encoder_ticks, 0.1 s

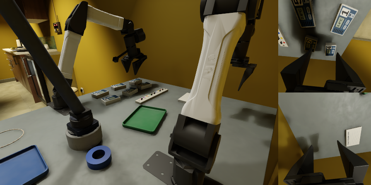R joints 0 24 75 80 87 1, 398 -292 922, 1 5 -100, 3 100 5, 75. L joints 14 23 81 61 93 5, 445 212 896, 25 -1 -97, 15 99 3, 75. Camera -170 -369 1094, 71 60 -36, 64 -77 -4
2046,2320,2905,2958,3042,2064,75,2202,2313,2972,2743,3103,2100,75

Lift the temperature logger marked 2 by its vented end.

2046,2320,2905,2958,3042,2064,75,2256,2338,2975,2662,3115,2106,75
